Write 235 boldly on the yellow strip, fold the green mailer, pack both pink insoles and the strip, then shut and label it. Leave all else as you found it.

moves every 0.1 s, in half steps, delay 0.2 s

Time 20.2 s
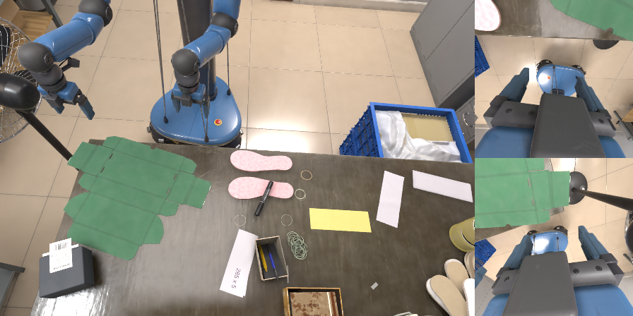C562 R378696392500600500402500520094e390658468 L470710407500600500402500520094e496674479

hold
B501502500
B503507502
B506515504
B510523505
B513530507
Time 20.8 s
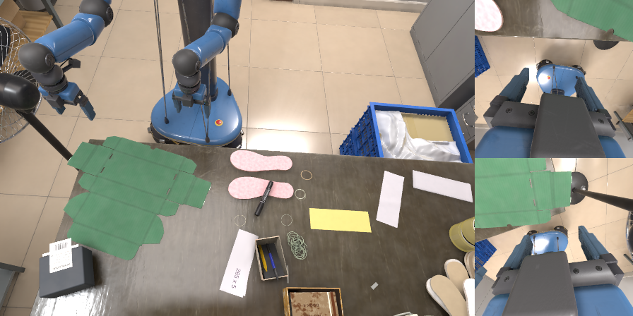C562 R379696391500600500402500519094e391658467 L471709406500600500402500519094e497674478

B516537509
B518543510
B520548511
B522552512
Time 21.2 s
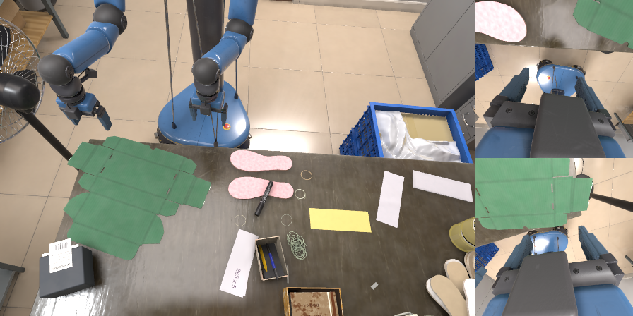C562 R396696380500600500401500517094e404658458 L488710397500600500401500517094e510674471

B524557513
B525560514
B526562515
B526564515
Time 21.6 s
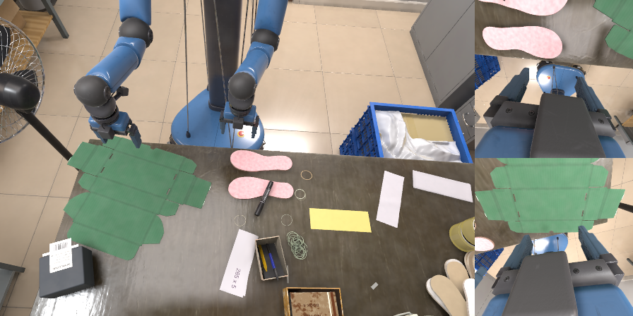C562 R423696363500600500401500513094e428658442 L514710384500600500401500513094e533674459

B527565515
B527564515
B526562515
B525560514
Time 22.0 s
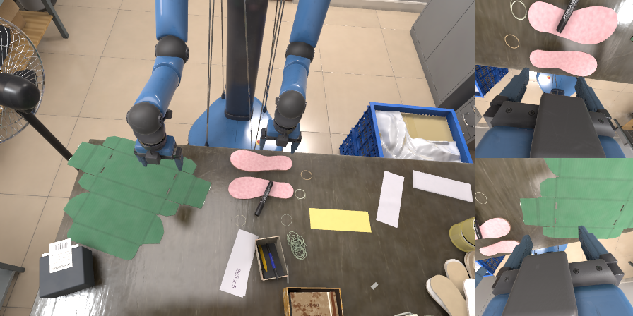C562 R457696345500600500400500509094e457658424 L547710370500600500400500509094e561674446

B524558513
B522554513
B520549512
B519543510
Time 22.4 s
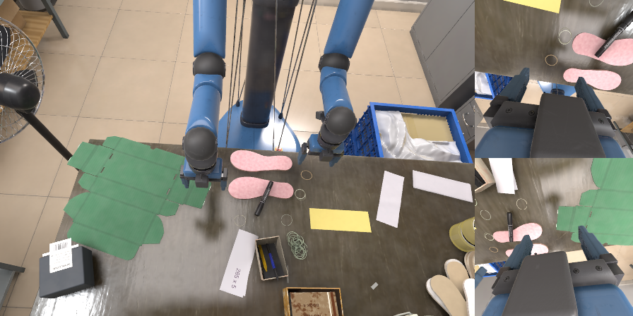C562 R489696329500600500400500504094e486658408 L578710358500600500400500504094e589674435

B516537508
B513531507
L496498502 B510524506
B507517504
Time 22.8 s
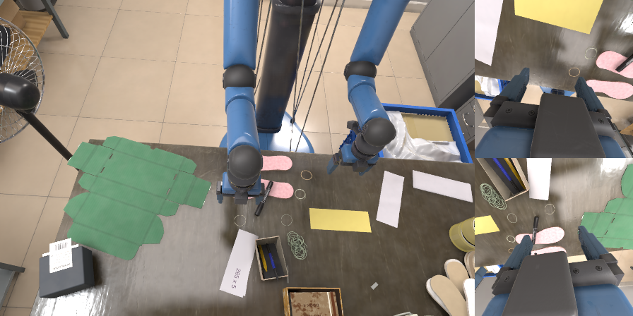C562 R512696319500600500400500501094e508658398 L599710351500600500400500501094e610674427

B504509502
hold
hold
hold
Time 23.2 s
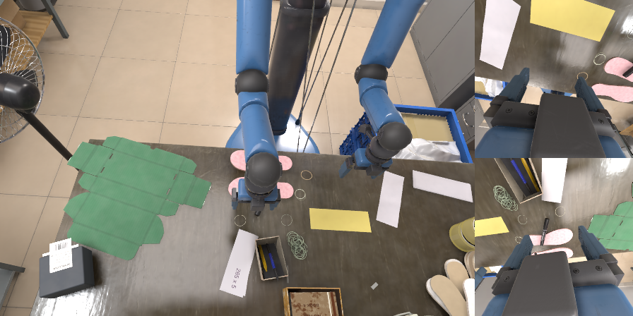C562 R520696316500600500400500500094e517658394 L607710349500600500400500500094e619674424

hold
hold
hold
hold
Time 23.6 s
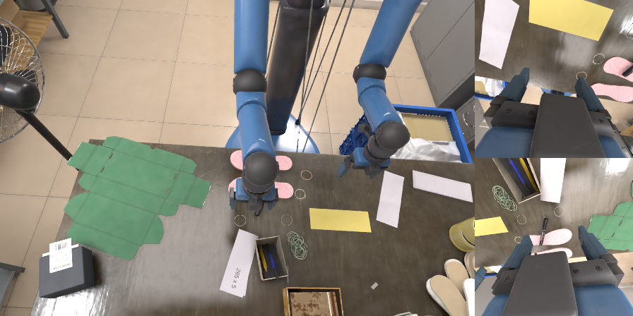C562 R519696316500600500400500501094e516658394 L606710349500600500400500500094e618674424

hold
hold
R500504503500490500460
R503508503500478500460
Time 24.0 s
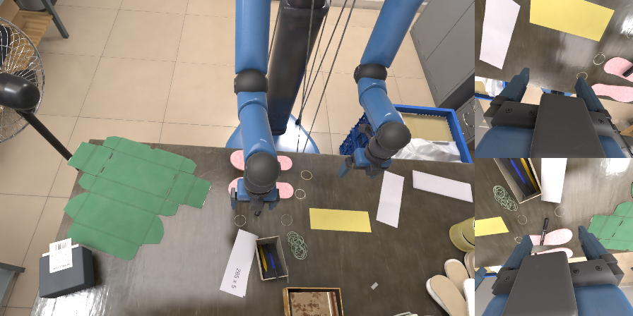C562 R519696316500600500400500500094e517658393 L606710349500600500400500500094e618674424

R506514505500466500460
R506518505500456500464
R508522506498446499500
R508524506498440499500
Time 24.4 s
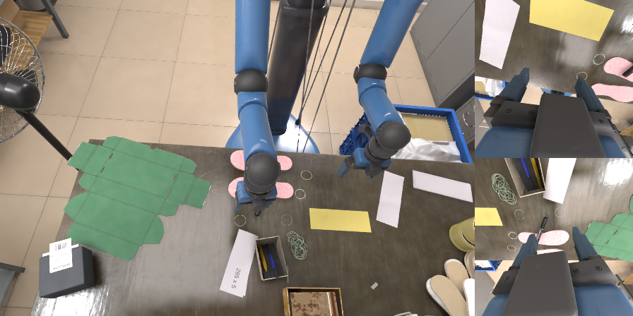C562 R520698317500600500402500481064e517659394 L606710349500600500400500500094e618674424

R508526509500438500500
R508526509500438500500
R508526506498438499500
R509528508498436499500
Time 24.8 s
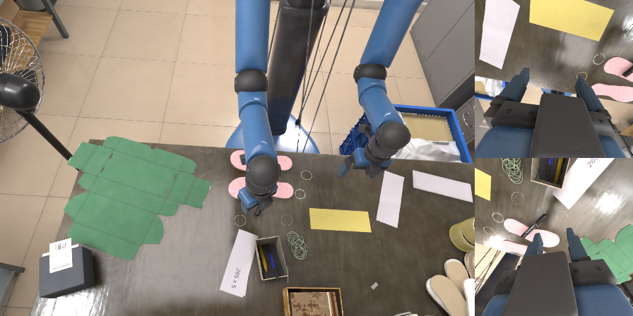C562 R522704319501600500421500439050e517660397 L606710349500600500400500500094e618674424

R508528509498436499500
R508526509500438500500
R508524506500438500500
R508526506500438497500
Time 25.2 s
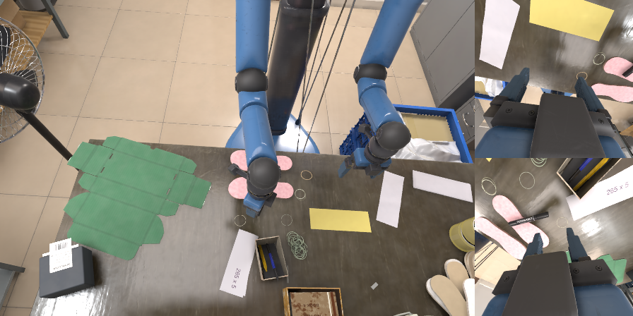C562 R523710320502600500458500409050e518662399 L606710349500600500400500500094e618674424

R508526509500438497500
R508526509501438498500
R508526509501438498500
R508526506500438497500
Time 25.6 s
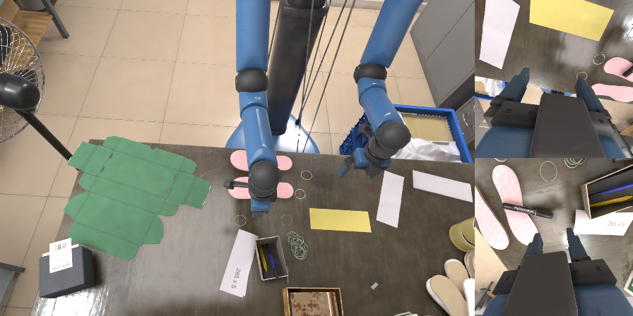C562 R525716322503600501505501400050e518663401 L606710349500600500400500500094e618674424

R508526509500438497500
R508524509500438497500
R508526509501438498500
R508526509501438498500
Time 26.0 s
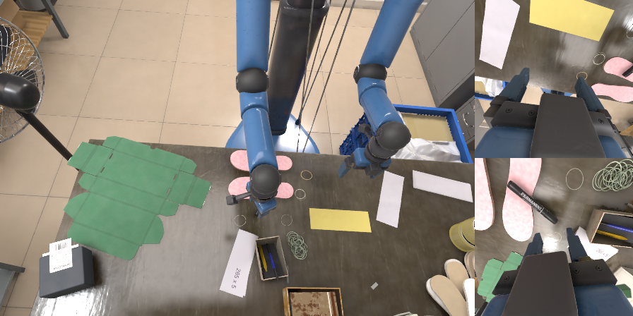C562 R527722324504600503550501414050e518663402 L606710349500600500400500500094e618674424

R508522506500446497500
R506518505501456498500
R503512505501466498500
R503508503500476497500
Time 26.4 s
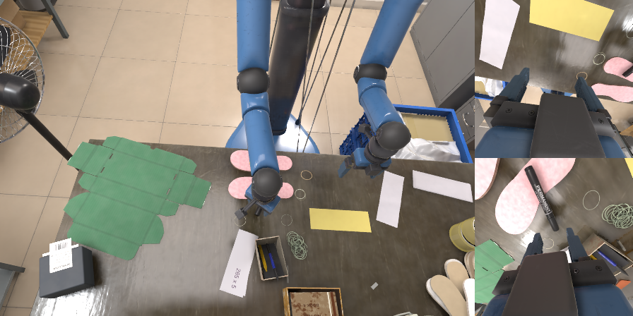C562 R529727326503600506582500443050e519664402 L606710349500600500400500500094e618674424

hold
R499500502500498500500
hold
R500500500
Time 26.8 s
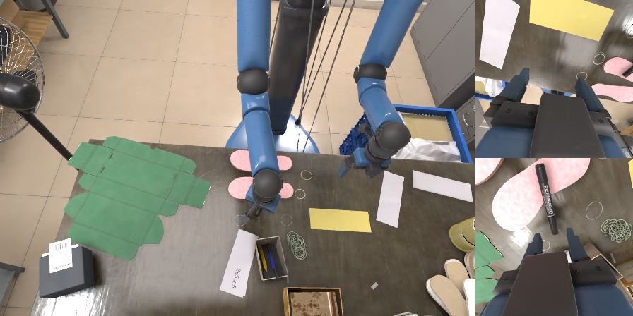C562 R529729326503600506590500456050e519663402 L606710349500600500400500500094e618674424

hold
R500502500
R499516502
R497534503
R497542503
R499540502500498500500
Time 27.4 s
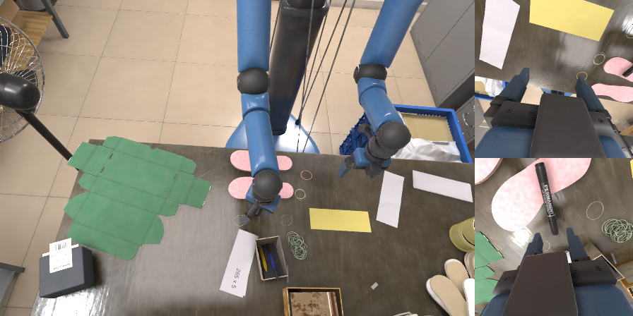C562 R529731326503600506590500455050e519663401 L606710349500600500400500500094e618674424

R500534500
R502528501
R502516501
hold
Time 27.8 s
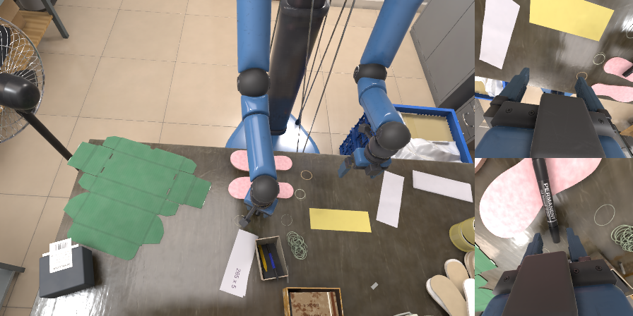C562 R529740326503600507590500456050e519662400 L606710349500600500400500500094e618674424

hold
hold
R499498502500500500460
R499498502500500500460
R500500500500500500460
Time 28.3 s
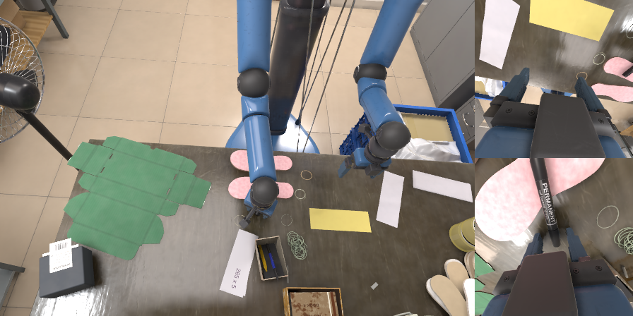C562 R529742327503600507590500456050e519662399 L606710349500600500400500500094e618674424

hold
R500500500500500500460
hold
hold
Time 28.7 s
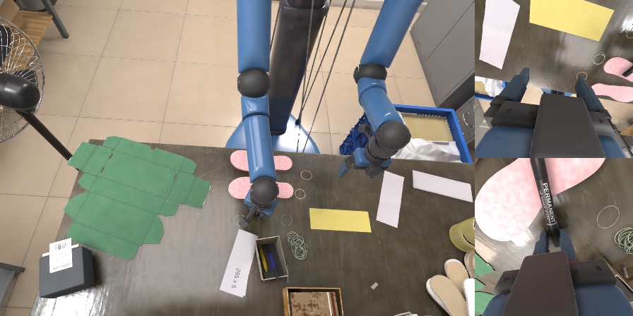C562 R529742327503600507590500456019e519662399 L606710349500600500400500500094e618674424

hold
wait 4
R500476500 L494490495495498509460
R500450500 L488478487492498519460
R503424500500502500500 L480468480488496529460
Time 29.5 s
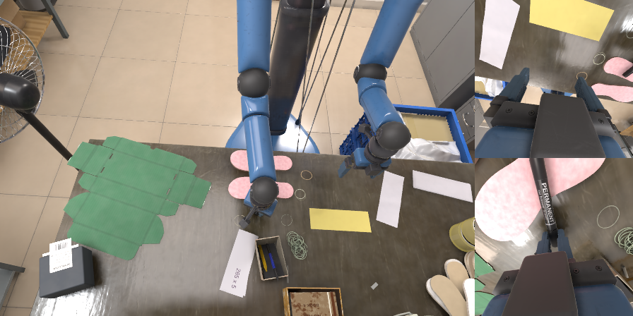C562 R529741327503600507590500456018e519662399 L606710349499600500400499500094e618674424

R507410501501506496500 L475458474486494538500
R527414496498520480500 L471448470484494547460
R547432490497534466500 L467442464482494553500
R560454488498542456500 L466438463480492554500
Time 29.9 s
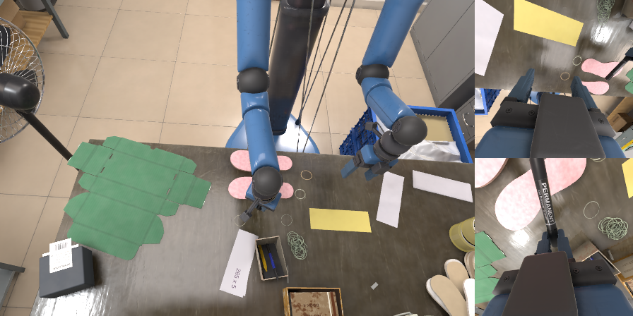C562 R530724326507600505588497453018e519664402 L601702344475596490403475498068e620674424

R561470487498546453500 L466436463480492551500
R563478485496548452500 L472444468482494545500
R563478485496548452500 L478454473485494540500
R561476484496546452500 L484466481488496529500
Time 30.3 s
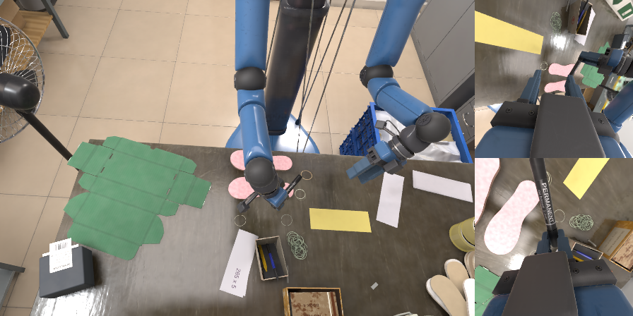C562 R543715323538592496563471428018e517666405 L594688335441577475421439499050e624674424

R558478484496546452500 L489474488492496519500
R550480485497542458500 L494486495495498512500
R541480485496536465500
R532486490496528473500 L500500500
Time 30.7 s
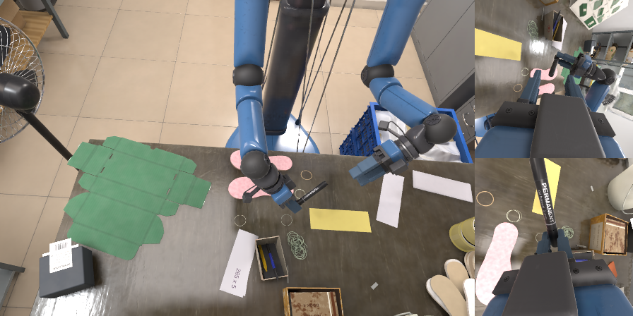C562 R556710320562574476522454414018e516670413 L591681332429562468434425502050e625674425

R521490494498518480500
R511496496499508489500
R504498498
hold
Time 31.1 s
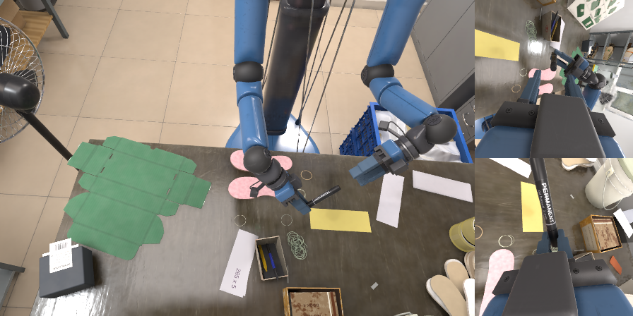C562 R562707318569562463497450413018e516672419 L591681332428561467435424503050e625674425

hold
L485512496
L471524488
L457534482
L453538478
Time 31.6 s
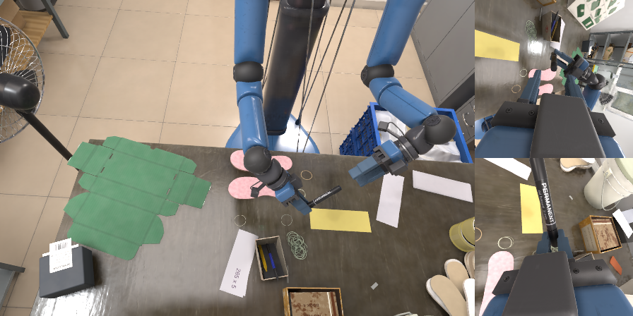C562 R562707318570561462497450413018e516672420 L590682331428561467435424503050e625674425

L453540478
L457536479
L463530485
L471526488
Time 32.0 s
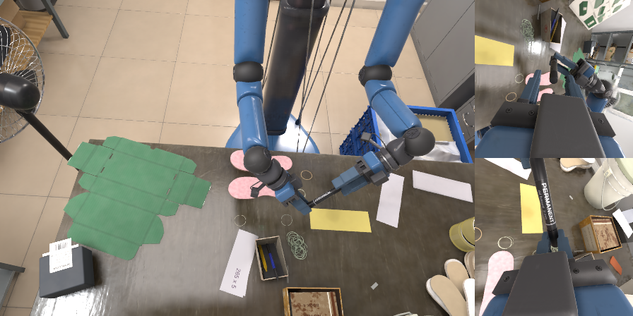C562 R562707318570561462497450413018e516672420 L580691327428561468435424503050e622673423

L475522489
L477518491
L487510494
hold
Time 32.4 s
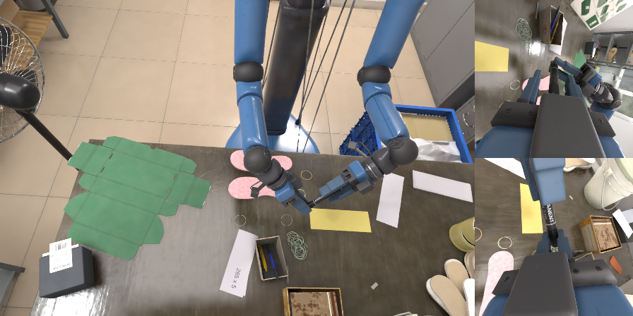C562 R562707318570561462497450413018e516672420 L573697323428561468435424503050e620673421

hold
hold
hold
L500498500500500500460
L500498500500500500460
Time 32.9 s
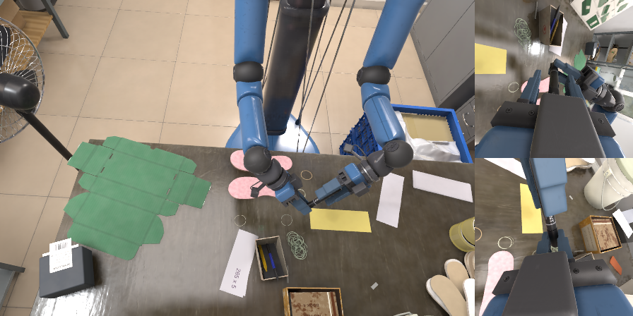C562 R562707318570561462497450413018e516672420 L571698323428561467435424503050e620673421

L500500500500500500460
L499500502500500500460
L499500502500500500467
hold
hold
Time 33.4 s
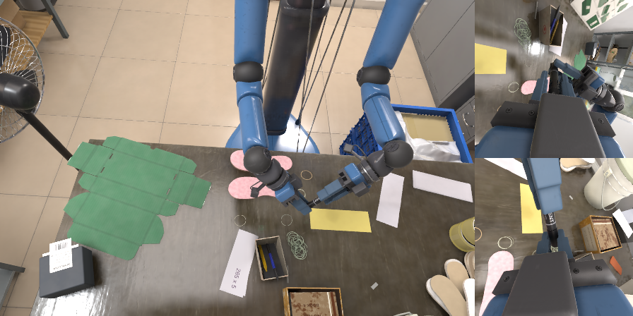C562 R562707318570561462497450413018e516672420 L571698323428561467435424503018e620673421

hold
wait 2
L507494504
L513488506
R497500500500502500500 L515486507
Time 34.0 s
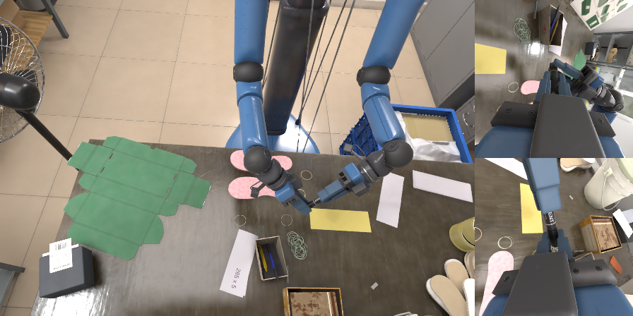C562 R562707318569561462497450413018e516672420 L571698323428561467435424503016e620673421

L515486507
L521482510
L525478511
L527476512
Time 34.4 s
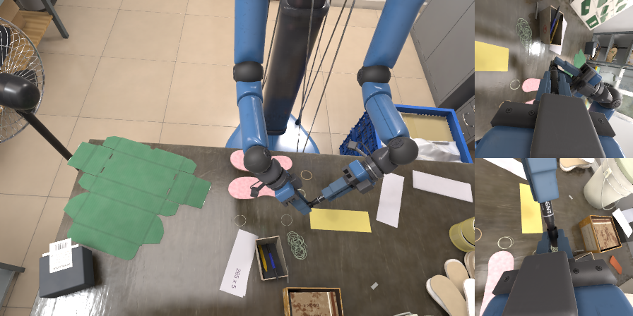C562 R562707318569561462496450413018e516672420 L574696324428561467435424503016e621673422

L524480512
L515488507
hold
hold
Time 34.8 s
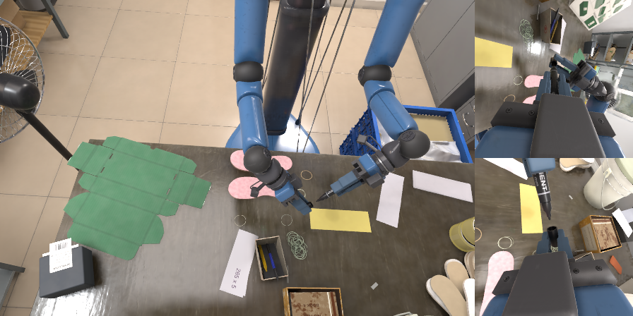C562 R562707318569561462496450413018e516672420 L579691327428561467435424503016e622674424

hold
R485492508503502503500
R470486514508506506500
R466498513515516513500
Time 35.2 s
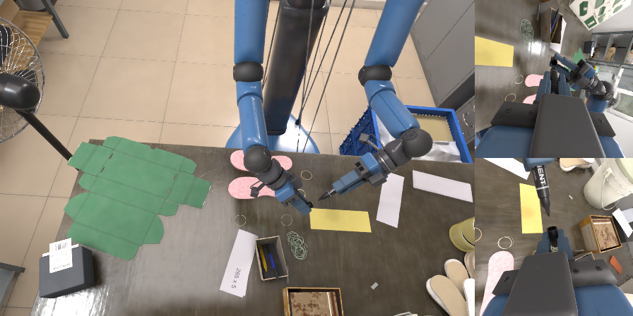C562 R562707318569562462496451413018e516672420 L580690327428561468435424503016e622674424

R464516509524524521500
R462528507532530527500
R459532508537534531500 L501500498501500498500
R457534508538536532500 L508508494504502493500
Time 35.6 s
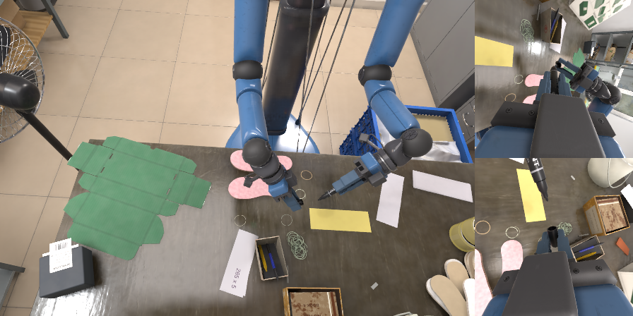C562 R554708321556574463489463408018e516673422 L580690327428561467435424503016e622674424

R455534509538536532500 L516516487507504485500
R456532512538536532500 L522526480512506476500
R457532513538536532500 L530534473514508468500
R458540512538536532500 L539540470517508462500
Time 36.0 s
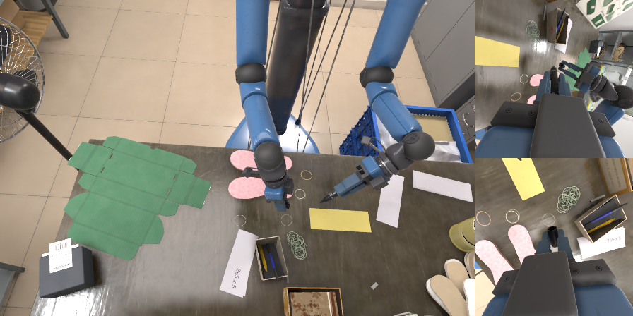C562 R544716323527593476469485406018e518671416 L582693325432568471429430501016e622673421

R463552513534532529500 L544544467521508457500
R477566509521520518500 L547544464522510456500
R492574504509508508500 L547542464521510457500
R499564502 L545540465521510457500
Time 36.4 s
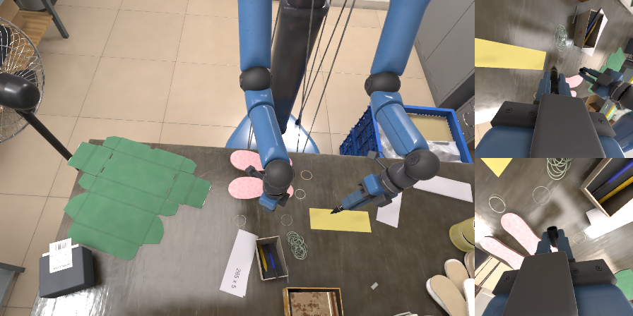C562 R536726325502600498448500415018e521666406 L591702318454588487412453498016e621667407

R499546502 L546538468521510457500
R499534502 L542532470518508460500
R500526500 L535528474513508466500
R500514500 L525520480509506477500
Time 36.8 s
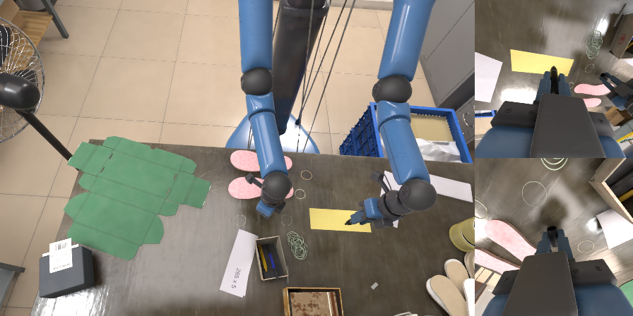C562 R535739326500600501446501416018e522664402 L601711310483598505401483500016e618655389

L517512486506504484500
L510504495502502491500
hold
L500500500
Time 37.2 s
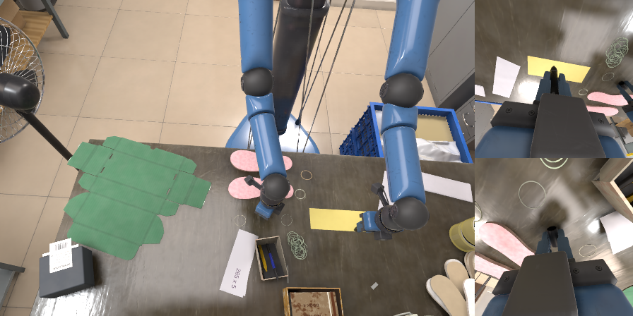C562 R535742325500600500447501415018e522663402 L606715306500599512400500504016e615642378

R502500501
hold
R500500500500500500518
hold
hold
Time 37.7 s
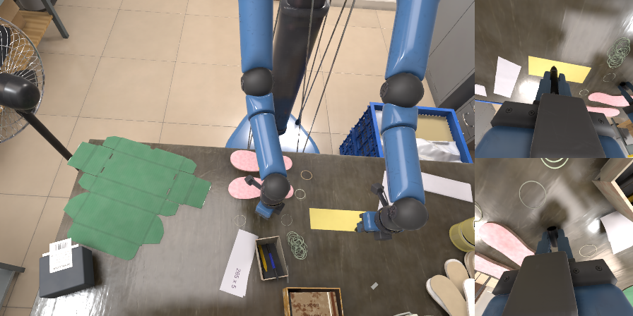C562 R535742326500600500447501415018e522663402 L606716306500599512400500504016e615642377

hold
R500500500
hold
hold
hold
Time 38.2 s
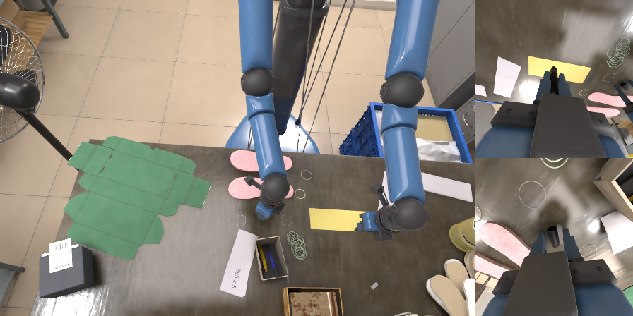C562 R535742326500600500447501416036e522663402 L606716306500599512400500504016e615642377

hold
R502480501500500500514
R506460500497502500500
R531456497488512495500
R559462498481524489500
R586478494473536485500
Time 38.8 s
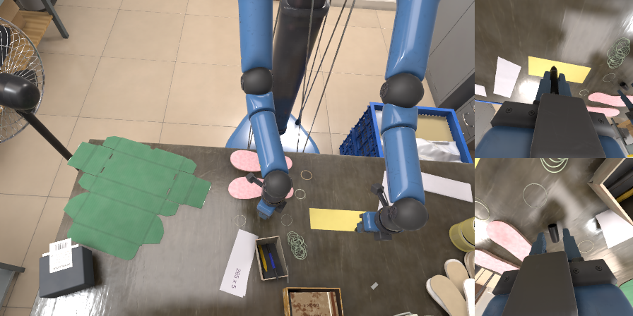C562 R536736325501600498445499417036e522664403 L606716306500599512400500504016e615642377

R603496493467542483500
R609504493464544480500
R609504493464546480500
R609502493464546480500
